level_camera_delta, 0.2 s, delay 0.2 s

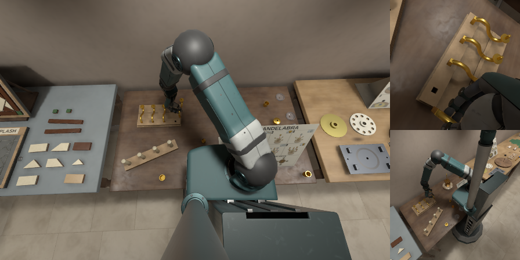R -94 800 435, 59 80 -12, -78 60 16, 7, tips 15 35 124, 23 57 125, 7 57 125. Base. Head 0 69. Camera 898, 0 93 36, 100 0 0

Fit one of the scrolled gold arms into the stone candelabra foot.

R576457537500519500493t502518493i499492497m499490495 E500499
